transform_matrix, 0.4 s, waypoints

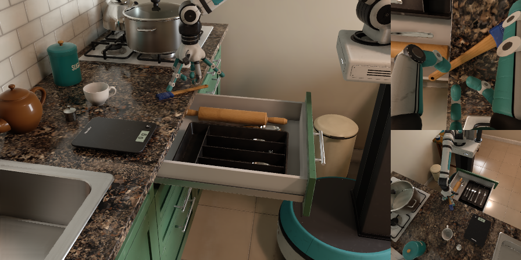R 692 191 180, 0 0 -100, 65 -76 0, 36, tips 0 -26 132, 105 -34 136, 15 21 133, -15 21 132, -113 -37 129. Camera 376 1493 788, 19 -83 -52, -98 -22 -1
matrix: 0.756 0.654 0.002 0.692 0.654 -0.756 -0.004 0.191 -0.001 0.004 -1.000 0.180; gripper: 0.036; thumb: 0.000 -0.026 0.132; index: 0.105 -0.034 0.136; middle: 0.015 0.021 0.133; ring: -0.015 0.021 0.132; little: -0.113 -0.037 0.129

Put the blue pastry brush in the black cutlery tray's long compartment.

matrix: 0.751 0.661 -0.001 0.693 0.661 -0.750 0.007 0.192 0.004 -0.006 -1.000 0.145; thumb: 0.000 -0.026 0.133; index: 0.109 -0.036 0.132
